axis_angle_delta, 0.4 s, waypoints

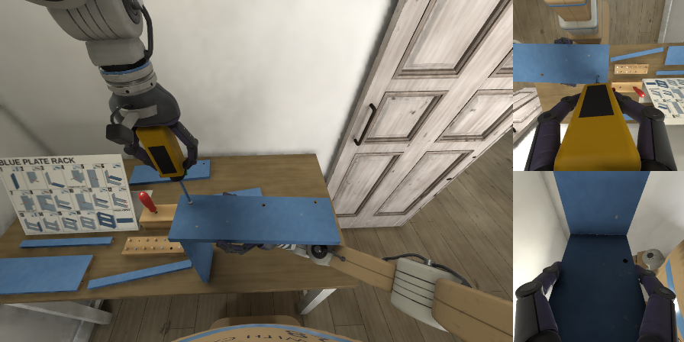R 328 59 327, 3 83 55, -100 3 0, 103, tips 0 -61 146, 0 58 146. L 363 145 475, -2 -2 -100, -2 100 -2, 34, tips 0 25 145, 0 -26 145. Base. Camera 92 -4 755, 66 -2 -75, -4 -100 0

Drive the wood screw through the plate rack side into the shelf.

right position: 0.1 0.0 0.2; rotation: 0.01 -0.47 0.88 0.8; gripper: 8.8; thumb: 0.0 4.6 -0.4; index: 0.0 -6.5 -1.6
left position: 0.0 0.2 -1.4; rotation: 0.91 -0.15 -0.38 1.3; gripper: 2.0; thumb: 0.0 -3.7 -1.9; index: 0.0 5.2 -3.1
base: 0.0 0.0 0.0
